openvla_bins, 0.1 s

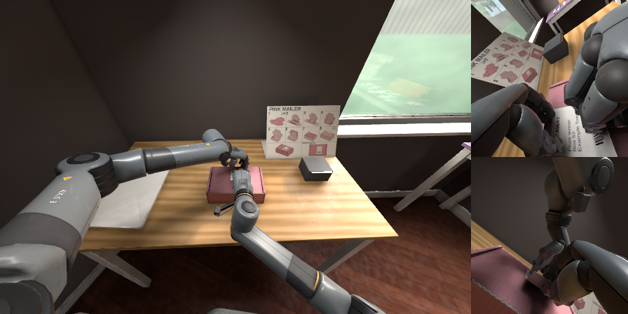R 12 98 672, 0 15 99, -1 -99 15, 0, tips 16 41 123, 24 53 124, 6 53 123, -13 48 120. L 15 54 748, -1 71 70, -88 33 -35, 34, tips 17 -21 124, 26 -72 125, 6 -73 125, -15 -73 121. Base. Head 6 41. Camera 1428, 0 -76 -66

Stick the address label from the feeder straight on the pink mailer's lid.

128 128 128 128 128 128 0 128 124 129 128 131 129 128 130 129 128 128 128 128 128 128 128 128 128 91 128 128 128 128 127 128 128 128 128 128 128 128 128 128 128 128 128
